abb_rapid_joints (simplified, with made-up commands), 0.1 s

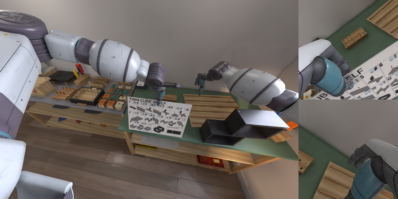R joints 80 48 -74 89 51 -61 45, 829 -274 247, 1 -1 -100, 100 1 1, 106, tips 21 -5 153, 30 121 155, 6 121 154. L joints 114 35 -114 120 -116 68 -90, 578 28 283, -20 1 -98, -98 4 20, 0, tips 21 -51 152, 29 -68 154, 4 -67 154. Torso joints 553. Base. Camera 129 14 756, 70 12 -71, 17 -99 0
T_ROB_R: MoveAbsJ [80.3,48.0,-74.4,88.6,51.0,-61.5,44.5], v10, fine, tool0;
T_ROB_R: g_MoveTo 106.1;
T_ROB_R: Set_thumb [21.3,-5.3,153.2];
T_ROB_R: Set_index [29.8,121.1,154.7];
T_ROB_R: Set_middle [5.6,121.2,154.3];
T_ROB_L: MoveAbsJ [114.3,35.0,-114.2,120.4,-115.5,68.4,-90.3], v10, fine, tool0;
T_ROB_L: g_MoveTo 0.0;
T_ROB_L: Set_thumb [20.6,-50.8,152.2];
T_ROB_L: Set_index [28.9,-68.2,153.8];
T_ROB_L: Set_middle [4.4,-67.2,154.0];
Set_torso [553.2];
Set_base [0.0,0.0,0.0];

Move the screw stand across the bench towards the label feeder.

T_ROB_R: g_MoveTo 106.3;
T_ROB_R: Set_index [29.7,121.2,154.7];
T_ROB_R: Set_middle [5.7,121.4,154.3];
T_ROB_L: MoveAbsJ [113.3,34.4,-114.3,117.4,-115.7,67.1,-92.4], v150, fine, tool0;
T_ROB_L: Set_thumb [21.8,-81.8,137.2];
T_ROB_L: Set_index [28.9,-50.9,146.5];
T_ROB_L: Set_middle [5.9,-58.1,149.9];
Set_base [-0.1,-0.1,0.0];
